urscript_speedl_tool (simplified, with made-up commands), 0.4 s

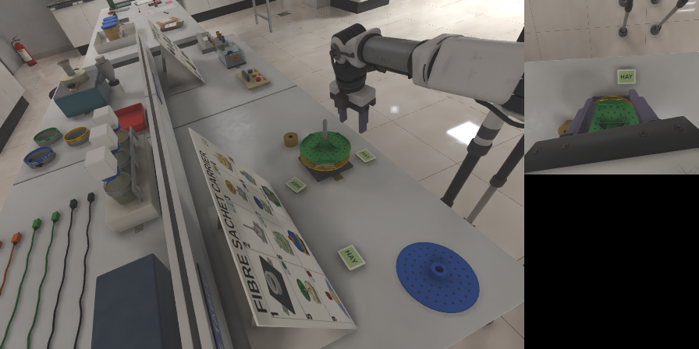R 186 447 615, 14 99 10, 53 1 -85, 61. Base. Camera 563, -11 70 71, 99 16 0

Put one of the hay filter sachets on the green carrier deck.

speedl(in_tool([0.030, 0.082, 0.137, -0.03, -0.35, 0.41]), a=5)
rq_move(113)
set_base([0.000, 0.000, 0.000])
